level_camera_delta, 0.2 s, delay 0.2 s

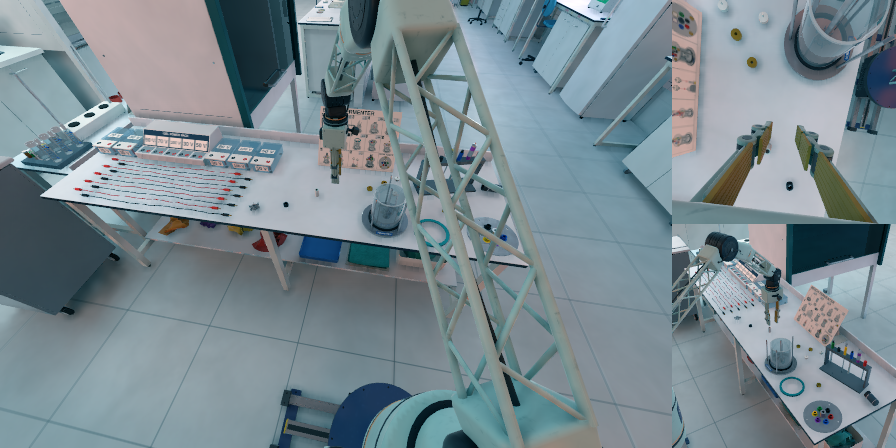R 2 690 840, 1 100 -2, -15 -2 -99, 47. Base. Camera 865, 0 78 63, 100 0 0

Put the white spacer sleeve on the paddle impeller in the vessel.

R422556539502500501497 B500500500
